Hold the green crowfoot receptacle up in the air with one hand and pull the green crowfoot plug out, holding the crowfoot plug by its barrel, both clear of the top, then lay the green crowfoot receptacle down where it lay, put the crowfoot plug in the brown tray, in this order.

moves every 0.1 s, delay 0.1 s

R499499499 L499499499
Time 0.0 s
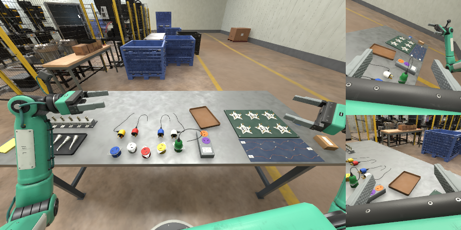C541 R615568345429507570567477570110e628635253 L436561344593507536536484408110e383629269

R499497499 L499497499
R500492499e500493501 L499492498e500493500
R500485498e500486500 L500486498e501486500
R500479498e500480500 L500479498e501480500
R499474498e502476501 L500474498e500476503
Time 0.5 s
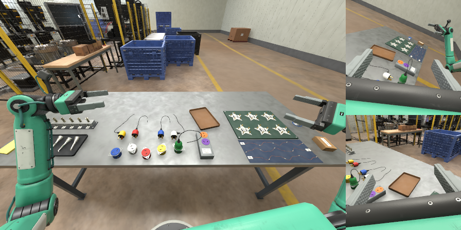C541 R615568345429507570567477570110e628636253 L436560344593507536536484408110e383630269

R499472499e503475502 L499472499e499475503
R499475499e502477501 L499476499e499477502
R499477499e501479501 L499478499e500479501
R499478498e500479501 L499479499e500479500
R500478498e500479501 L499478499e500479500
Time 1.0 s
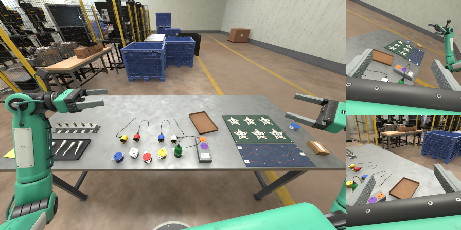C541 R615566345429508570567477570110e629634253 L436559344593507536536484408110e382628270

R500478499e500479500 L499478498e501479500
R499479499e500479500 L500479498e501480500
R499478499e500479500 L500479499e501479500
R499478498e499479500 L499479499e501479500
R500478498e499478500 L499478498e501479500
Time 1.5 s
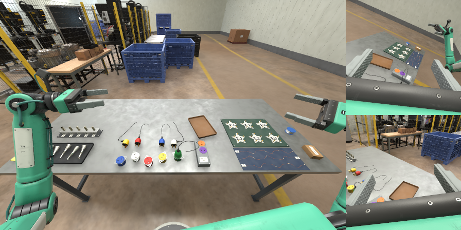C541 R615566345429507570567477570110e629635253 L436559344593507536536484408110e382629270

R499479499e499479500 L499479498e501479499
R499483499e497481499 L499483498e501481497
R499489499e497488499 L499490499e501488498
hold
hold
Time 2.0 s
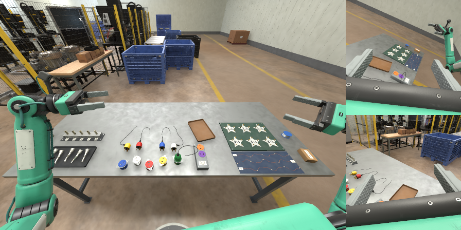C541 R615568345429507570567477570110e628635253 L436561344593507536536484408110e383629269

hold
R500498498
hold
R496500498500499499500 L502502498500501501500
R489505498500498498500 L507511499500502503500
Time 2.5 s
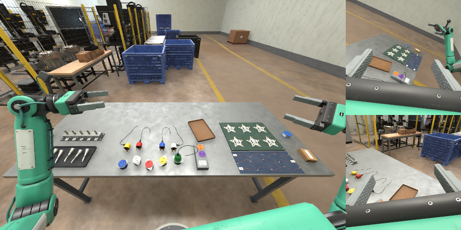C541 R614569345429508570567477571110e628635253 L437562344593508535536484408110e383629269

R481511497499497497494 L514523499501503505494
R472516496499495495500 L522535500501504508500
R465520495499493494495 L527542500501506510495
R461523495498492493500 L529547500500507512500
R459525495498491492495 L529549500500507512496e510508498
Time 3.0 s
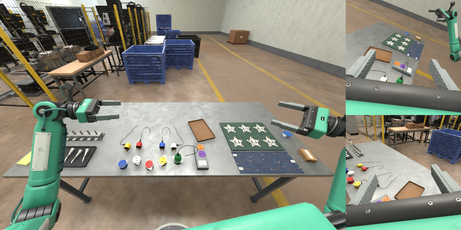C541 R600578343424516563558473577099e625638249 L448579345594522527530490405099e385633266

R459525495498491492500 L529548499500506512500e511508499
R459526494498491492495 L530548500501506512496e511507500
R459525494498492493500 L529548500501507512500e509505501
R459525494498492493495 L529548500500507512495e510505503
R459525494498492492500 L528548500500506512500
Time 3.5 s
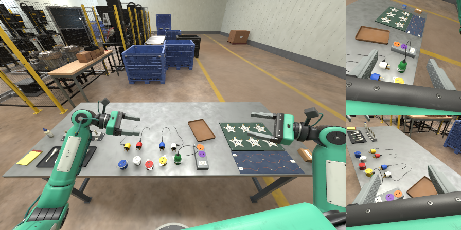C541 R577593340418530548539469586084e623640246 L465608346589543515518496402086e391636266

R460525494498491492495 L528548500501506512496
R460524494498491492500e499501506 L528547500501507512500
R460524494498492493495 L528547500501507512495
R460525495498492493500 L527548500500507512500
R460525494498491492496 L527547500500506511496e518504509
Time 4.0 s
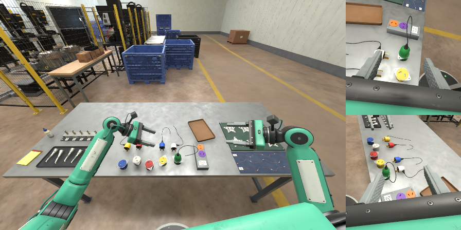C541 R558605338416541536523468592074e622640248 L479630347581559505507499400077e397638269

R460525494498491492500 L527547500501506511500e520505508
R462524495498492493496 L527546500501505509500e520505506
R466521495499493494500 L524544500501503506500e517506503
R471517496499494494500 L520538499500502504500e516507500
R478512496499496496500 L514528499
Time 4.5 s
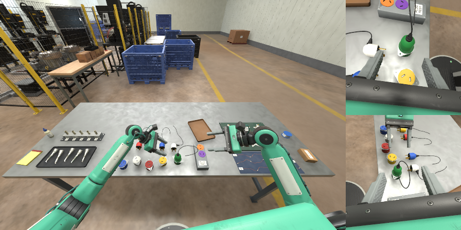C541 R539617336418553523506468595066e621641256 L492654347572569499499500400073e406641271

R487507498499498497500 L508516499
R494503498500499499500
R499499498500500500497 L500501498
R500498498500500500497
R499499499
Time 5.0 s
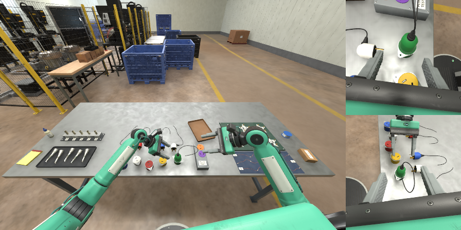C541 R536619335419555521503469595063e620641257 L494659347572570499499500400073e408642271

hold
R499499499
hold
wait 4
R499498498 L499498498
hold
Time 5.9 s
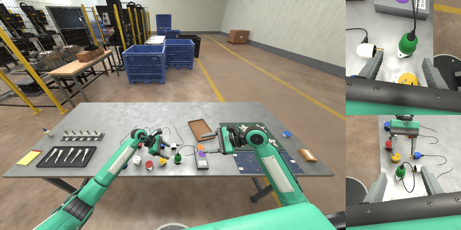C541 R536619335419555521503469595063e620641258 L494658347572570499499500400073e408642271

hold
L499499499
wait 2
L503504498
L508511496
L515520494
L519525493
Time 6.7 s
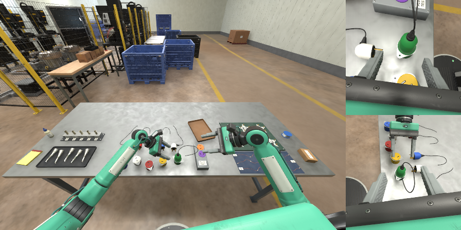C541 R536619335419555521503469595063e620641258 L498663346572570499499500400073e410643270

L519526494
L518523495501499500500
L516519497
L514516498
L512512498e514504499
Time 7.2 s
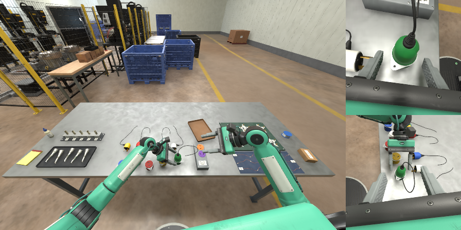C541 R536619335419555521503469595063e620641258 L507675344572570500500500400073e416646268

L510509498500500500460
L506506499500500500460
L502502499500500500460
L500500499500500500490
L499500499500500500490
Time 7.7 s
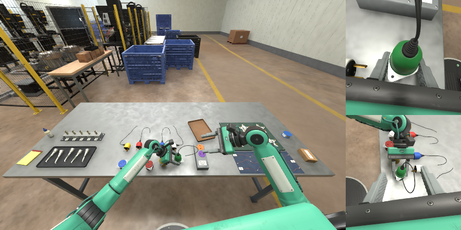C541 R536619335419555521503469595063e620641258 L510677344572570500500500400048e419647268

L499500499500500500490
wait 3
L499490499
R498500499 L499478499
R493503500 L500461499501500500500
R486508502 L500453498502501500500
R477514504 L499454500508501500500e495494508
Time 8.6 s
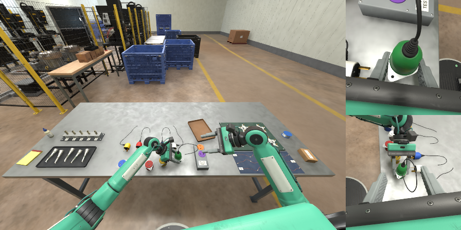C541 R534620335419555520503469595063e618642258 L510667344572570501500501400048e417645271

R471519506 L498462502513501499500e495497502
R469521507 L498473502517502499500
R471519507e476513506 L499481502517502499500
R478515505e480511504 L500488501514501499500
R485509503e487507503 L500491500509501499500
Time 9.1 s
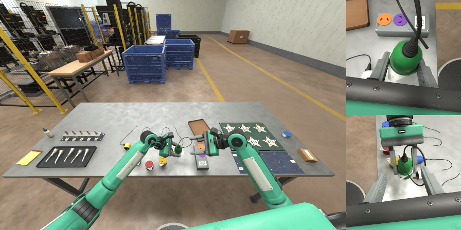C541 R520631339419555520503469595063e608648261 L510652346572568516497525403048e414645270

R493504501e495502502 L499495499505501500500
Re498501501
hold
hold
hold
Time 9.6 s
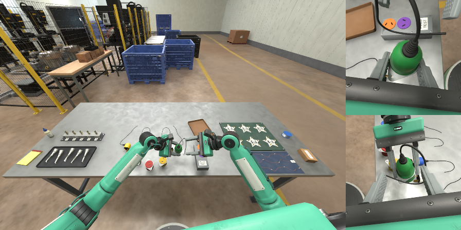C541 R517633340419555520503469595063e607648261 L510650346572567519497531405048e413645269

hold
hold
hold
R494504501500500501496
R489508503500500501491
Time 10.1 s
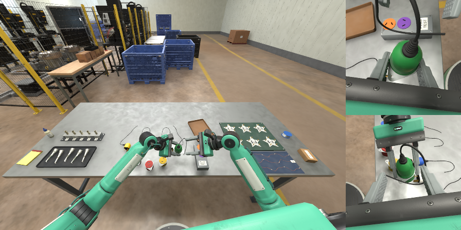C541 R516634340418554520503469595054e606648261 L510650346572567519497531405048e413645269

R484512504
R482513505
R482513505
R483511504
R486508502
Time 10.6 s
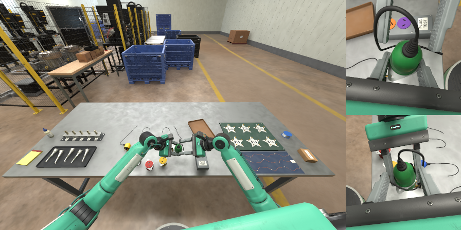C541 R508640343418554520503469595054e600651262 L510650346572567519497531405048e413645269

R489506501500500500490
R493503500500500500490
R496501500500500500490
R499499499501500500490
R500499499501500500490
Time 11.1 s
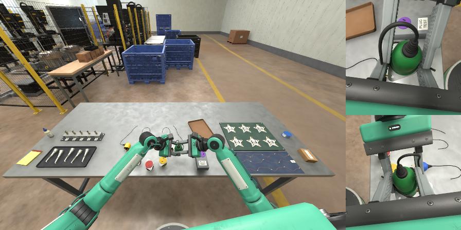C541 R505642343418554520503469595039e597652263 L510650346572567519497531405048e413645269

R500499499500500500490 L500498499
R500499499500500500490
R500499499500500500490 L499498499500500499500
L499499499
hold
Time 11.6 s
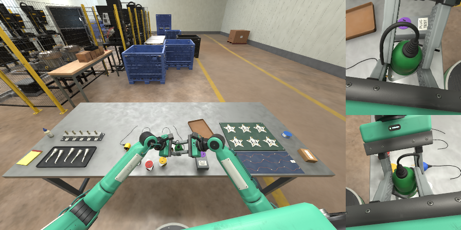C541 R505642343418554520503469595039e597652263 L510650346572566519497531405048e413645269

hold
R500494497
R499488495
R499483493
R499480492
R499478491
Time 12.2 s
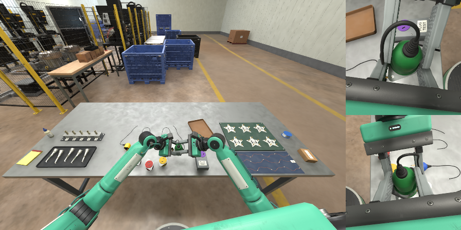C541 R505639343419555521503469595039e597652264 L510648345574565519497531405048e413645269

R499475490
R500477491
R500483493
R499490496
hold
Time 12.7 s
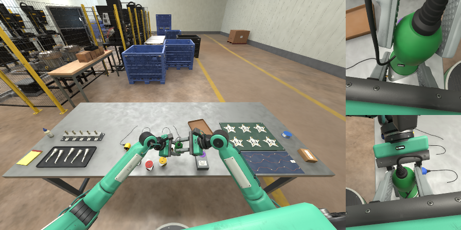C541 R505630339418554520503469595039e598651267 L510650346572566519497531405047e413645269

hold
hold
R500499498
hold
hold
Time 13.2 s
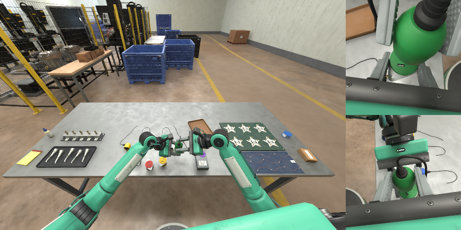C541 R505630339418554520503469595039e598651267 L510650346573566519497531405047e413645269

hold
hold
hold
hold
hold
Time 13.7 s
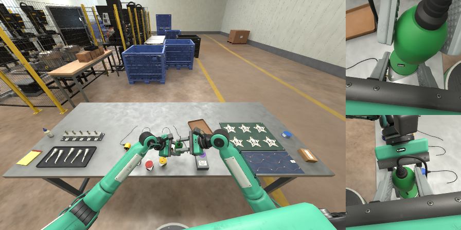C541 R505630339418554520503469595039e598651267 L510650346573566519497531405047e413645269

hold
hold
hold
hold
hold
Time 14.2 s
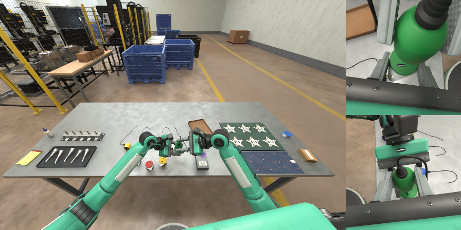C541 R505630339418554520503469595039e598651267 L510650346573566519497531405047e413645269

hold
hold
hold
hold
R507493497 L500503498497499500500
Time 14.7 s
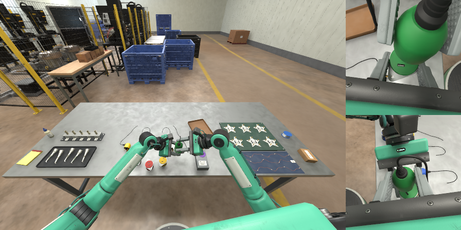C541 R505630339418554520503469595039e598651267 L510650346573566519497531405047e413645269

R515486496501500499500 L500509497493499500500
R526482500502499495500 L500517496488499501500
R532484506502497492500 L500522496485499501500
R530494516503496487500 L500527497484499501500
R522507524505495484500 L500529497485498500500
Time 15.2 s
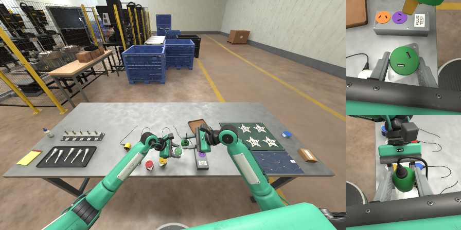C541 R517623341422560520498467594039e607644274 L510659345572569508498513401047e416645271

R517513528506494482500 L499531497490499500500e510505497
R515514528505494483500 L498532498495499500500
R516514528505494483500 L499526498
R517514528506494482500 L500518498
R516513529506495482500 L499513498
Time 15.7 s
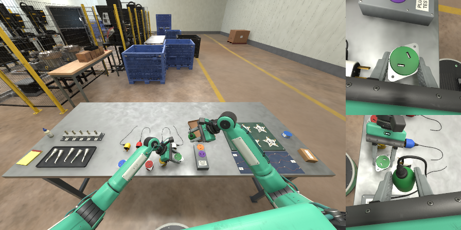C541 R526630356442579519477462589039e612635289 L510674344572570500500500400047e419647268

R516513529506495482500 L499511499
R516513529505494482500 L499506500
R516512529505494483500 L499502499500500500524
R517512529506495483500
R517512529506495483500 L499501499
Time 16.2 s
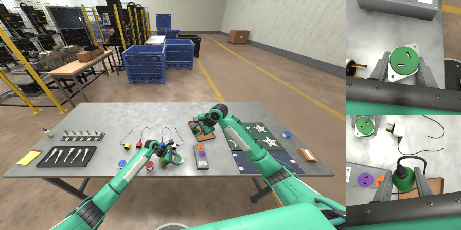C541 R534638372467592522455464582039e611626300 L510678344572570500500500400064e419647267

R517511529506494482500
R517511530506494482500 L499497499
R517511530506494482500 L493492499
R516511529506495483500 L487486499
R516510529506495483500 L480479499
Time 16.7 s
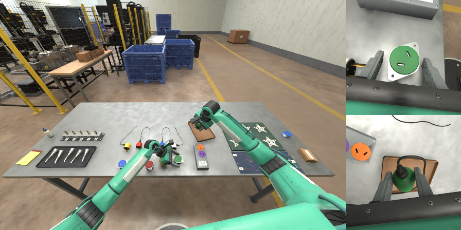C541 R544646389496595531435474572039e609620309 L508675344572570500500500400071e417647267

R516510529506494483500 L475472499
R516510530505494482500 L474465499e483493503
R516510530506494483500 L477460499e486492505
R516511530506494483500 L481459499
R515514528506495483500 L483462499
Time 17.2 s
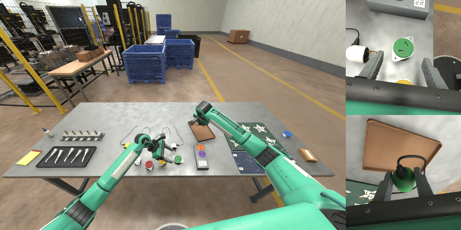C541 R553651404519590540423488563039e605615315 L497660344572570501500500400071e408643268

R512524524505496486500 L488471499
R508533518504496490500 L491480499
R504532509502497494500 L496489499
R501523502e493505500
R499512498e496502501
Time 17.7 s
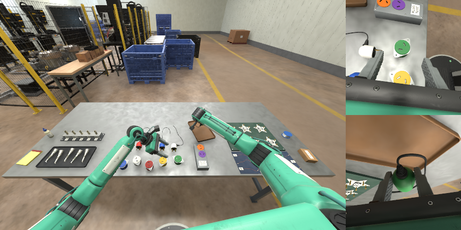C541 R558665414533582547418500557039e600617317 L492649344572570500500500400071e405641270

hold
hold
hold
R499508499
R499518499
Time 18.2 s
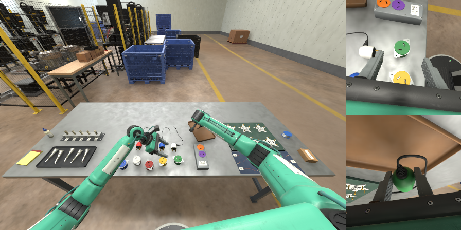C541 R558668414533582547418500558039e599617317 L492649344572570500500500400071e405641271

R499521499
R500518499
R499513499
R499510498501500500525
R499505499
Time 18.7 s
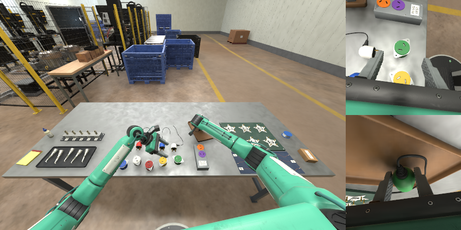C541 R558678414533582547418500557042e597621315 L492649344572570500500500400071e405641271

R500502499
hold
hold
hold
hold
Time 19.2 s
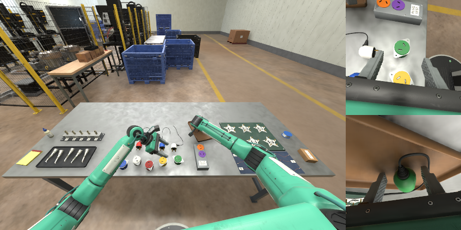C541 R558679414533582547418499557064e597621315 L492649344572570500500500400071e405641271

hold
hold
R500498499
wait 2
R497491495
R494483490
R490475485e506495502
R488470482e506494502
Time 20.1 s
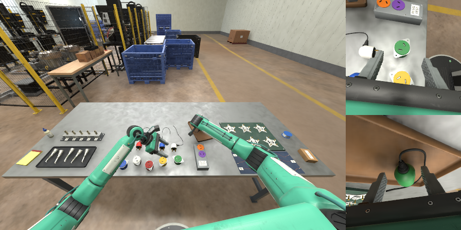C541 R556673411533582547418499558064e599620315 L492649344572570500500500400071e405641271

R487465482e505493503
R487462482
R488461482
R489461483
R491469487
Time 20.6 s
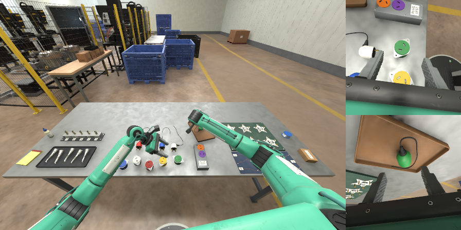C541 R550654402532582548418499557064e602617315 L492649344572570500500500400071e405641271

R494479491
R497490495
hold
hold
hold
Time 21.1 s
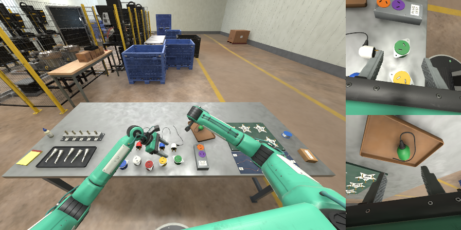C541 R548649400533582547418499558064e602616316 L492649344572570500500500400071e405641271

hold
hold
hold
hold
hold
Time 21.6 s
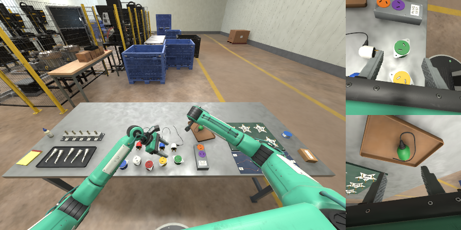C541 R548649400533582547418499558064e602616316 L492649344572570500500500400071e405641271

done
